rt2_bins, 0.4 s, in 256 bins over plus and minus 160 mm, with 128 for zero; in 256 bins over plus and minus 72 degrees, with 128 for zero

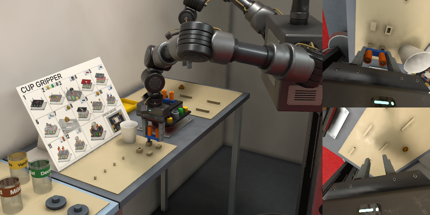R 442 -277 171, 0 0 -100, 49 -87 0, 36. L 558 183 45, 0 0 -100, 88 -48 0, 55. Base. Camera 455 1579 728, 5 -92 -38, -100 -5 0

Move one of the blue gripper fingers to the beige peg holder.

0 128 128 128 128 128 128 172 128 128 123 128 127 129 142 128 128 128
